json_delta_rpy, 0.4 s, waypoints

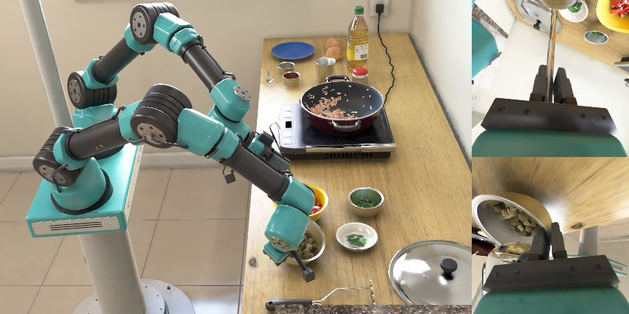R 600 -459 65, -3 50 -86, -77 -57 -31, 8. L 615 -352 261, 79 -23 -57, 10 96 -25, 16. Camera 535 -1554 1098, -2 83 -55, 100 -2 -8

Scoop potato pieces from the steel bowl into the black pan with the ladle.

{"right": {"position": {"x": -2.5, "y": 1.5, "z": -4.7}, "rotation": {"roll": -8.3, "pitch": -8.8, "yaw": 0.4}, "grip": 0.00}, "left": {"position": {"x": 1.6, "y": 4.1, "z": -6.1}, "rotation": {"roll": -1.3, "pitch": -0.8, "yaw": 1.5}, "grip": 0.00}}
